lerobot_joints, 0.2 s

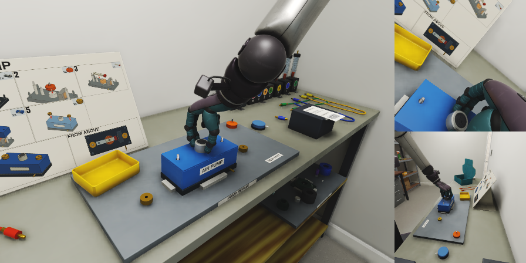R joints 5 74 38 106 36 -43 -57, 501 221 96, 0 0 -100, 97 26 0, 25, tips 15 26 124, 24 66 126, 6 67 125, -10 40 63, -21 39 57. Torso joints 892. Camera 72 455 369, 80 -41 -45, -43 -90 5
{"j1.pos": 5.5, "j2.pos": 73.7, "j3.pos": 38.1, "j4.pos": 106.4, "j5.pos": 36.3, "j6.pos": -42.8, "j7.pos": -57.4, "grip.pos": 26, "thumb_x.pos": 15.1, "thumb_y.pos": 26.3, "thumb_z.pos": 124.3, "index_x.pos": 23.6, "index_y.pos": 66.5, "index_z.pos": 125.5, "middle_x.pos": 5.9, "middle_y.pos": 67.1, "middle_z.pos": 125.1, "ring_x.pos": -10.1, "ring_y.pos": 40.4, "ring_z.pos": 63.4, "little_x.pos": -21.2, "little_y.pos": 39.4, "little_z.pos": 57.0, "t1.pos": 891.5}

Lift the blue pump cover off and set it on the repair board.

{"j1.pos": 5.5, "j2.pos": 73.0, "j3.pos": 38.2, "j4.pos": 106.8, "j5.pos": 36.9, "j6.pos": -42.7, "j7.pos": -57.6, "grip.pos": 11, "thumb_x.pos": 16.0, "thumb_y.pos": 41.0, "thumb_z.pos": 120.6, "index_x.pos": 22.3, "index_y.pos": 59.0, "index_z.pos": 123.8, "middle_x.pos": 5.5, "middle_y.pos": 59.4, "middle_z.pos": 122.3, "ring_x.pos": -10.2, "ring_y.pos": 40.4, "ring_z.pos": 60.4, "little_x.pos": -20.2, "little_y.pos": 40.4, "little_z.pos": 55.0, "t1.pos": 891.6}
